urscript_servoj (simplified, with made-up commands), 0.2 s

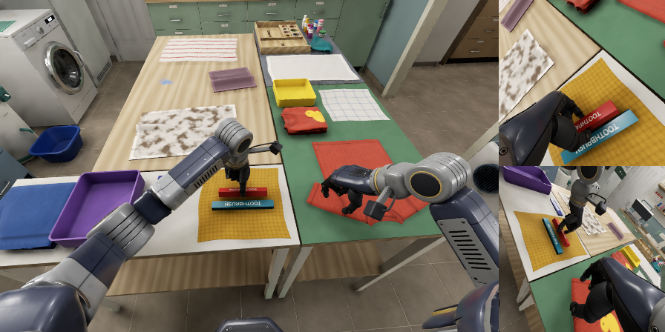R joints 85 52 -80 121 65 -79 -8, 400 -240 125, 0 0 -100, 82 57 0, 28, tips 15 17 124, 15 76 125, 7 44 74, -10 40 66, -22 39 59. L joints 3 53 -55 70 33 -95 46, 507 -6 37, -43 1 -90, -90 3 43, 10, tips 15 -29 124, 16 -63 125, 7 -46 63, -10 -43 56, -22 -42 51. Torso joints 623. Base. Camera 111 -6 620, 65 -3 -76, -5 -100 0
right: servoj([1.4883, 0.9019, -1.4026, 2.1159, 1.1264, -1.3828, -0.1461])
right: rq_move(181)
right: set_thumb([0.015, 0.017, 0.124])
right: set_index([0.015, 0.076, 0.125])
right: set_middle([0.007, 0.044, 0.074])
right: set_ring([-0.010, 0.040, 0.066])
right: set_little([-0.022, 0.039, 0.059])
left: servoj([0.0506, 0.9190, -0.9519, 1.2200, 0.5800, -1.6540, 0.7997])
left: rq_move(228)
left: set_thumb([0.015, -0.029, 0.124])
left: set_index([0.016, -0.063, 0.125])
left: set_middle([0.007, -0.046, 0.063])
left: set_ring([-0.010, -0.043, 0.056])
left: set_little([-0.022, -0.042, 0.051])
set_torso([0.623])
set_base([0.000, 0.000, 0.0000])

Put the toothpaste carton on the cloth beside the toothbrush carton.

right: rq_move(182)
right: set_index([0.015, 0.077, 0.125])
right: set_ring([-0.010, 0.040, 0.065])
right: set_little([-0.021, 0.039, 0.059])
left: servoj([0.0412, 0.9039, -0.9549, 1.1908, 0.5636, -1.6330, 0.8143])
left: rq_move(255)
left: set_thumb([0.017, -0.040, 0.122])
left: set_index([0.016, -0.053, 0.122])
left: set_middle([0.007, -0.045, 0.064])
left: set_ring([-0.010, -0.043, 0.055])
left: set_little([-0.022, -0.042, 0.050])
